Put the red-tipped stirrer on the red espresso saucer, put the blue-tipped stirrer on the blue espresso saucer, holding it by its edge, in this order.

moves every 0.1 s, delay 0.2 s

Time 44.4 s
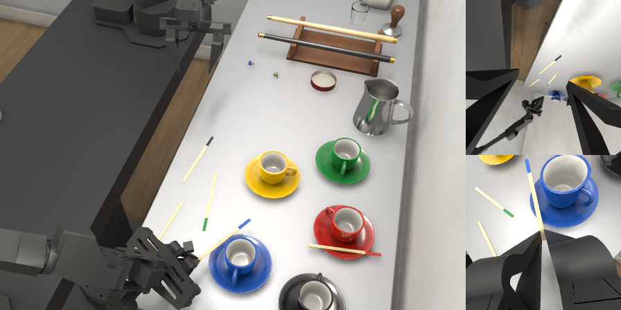C553 R485698339548578540566497425005 L479674440495578438600503496066

R506496503
R509503503
R508510503500500499500
R505515502
R503511502
R503507502
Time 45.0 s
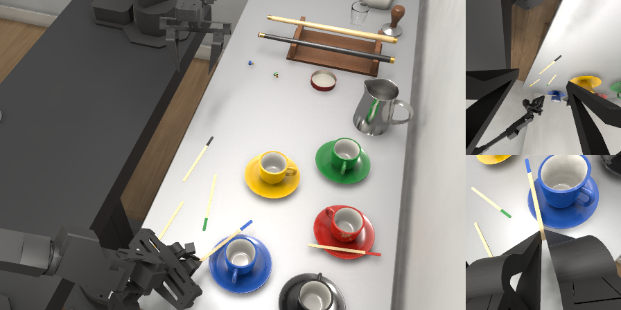C553 R486700339548578539566497425005 L479674440495578438600503496066

R501504502
hold
hold
hold
R501498502
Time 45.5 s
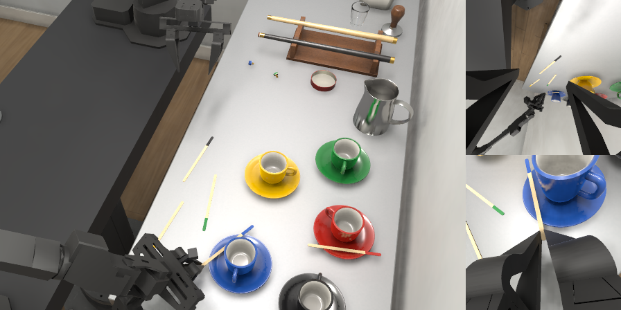C553 R486704339549578539565497424005 L479674440495578438600503496066

R501499502500499499511
hold
R502499502
R502498502500500499500
R502495502
